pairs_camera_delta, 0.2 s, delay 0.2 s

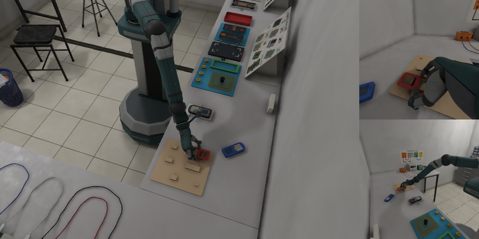R 89 159 1213, 61 64 47, -33 74 -58, 26, tips 16 18 107, 16 76 107, 6 43 71. Base. Camera 1863, 1 -60 -80

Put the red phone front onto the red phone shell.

position x=-11 y=-36 z=-28 rotation rx=+0.0 ry=+0.1 rz=+0.3 grip=-15 thumb thumb_x=+0 thumb_y=+3 thumb_z=-1 index index_x=+0 index_y=-3 index_z=-1 middle middle_x=+0 middle_y=+0 middle_z=-3 | base forward=+0 left=+0 turn_left=+0.0
